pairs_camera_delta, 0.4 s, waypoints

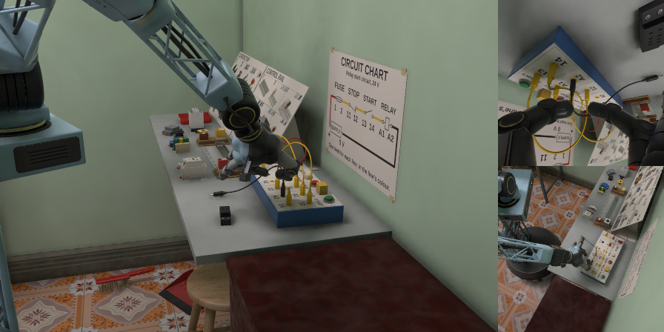R 58 22 1281, 30 53 79, -90 -12 43, 20, tips 0 -23 158, 30 124 157, 0 20 160, -30 124 158. Camera 565, 0 -94 -34

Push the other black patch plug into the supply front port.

position x=-34 y=-8 z=+33 rotation rx=-14.8 ry=+14.2 rz=+17.6 grip=-1 thumb thumb_x=+0 thumb_y=+0 thumb_z=+0 index index_x=+0 index_y=+0 index_z=+0 middle middle_x=+0 middle_y=+0 middle_z=+0 ring ring_x=+0 ring_y=+1 ring_z=-1
